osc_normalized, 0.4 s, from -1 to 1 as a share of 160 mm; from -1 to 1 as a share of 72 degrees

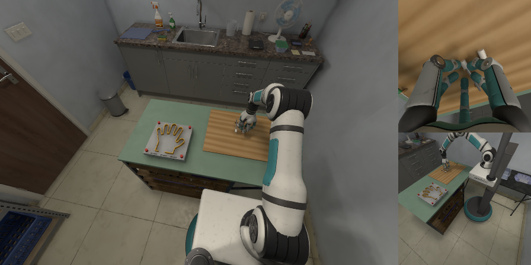R 681 14 895, -7 0 -100, 99 13 -7, 29, tips 0 -25 146, 20 -7 145, 12 17 145, -13 17 145, -20 -6 145. Base. Head 12 54. Camera 15 201 1700, 57 12 -81, 20 -98 0

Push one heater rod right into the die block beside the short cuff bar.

[0.005, -0.012, -0.029, 0.003, -0.003, -0.006, 0.54, 0.000, 0.002, 0.006, 0.019, -0.007, 0.007, 0.012, 0.015, 0.007, -0.012, 0.015, 0.007, -0.017, -0.006, 0.007, 0.000, 0.000, 0.000, 0.000, 0.000]
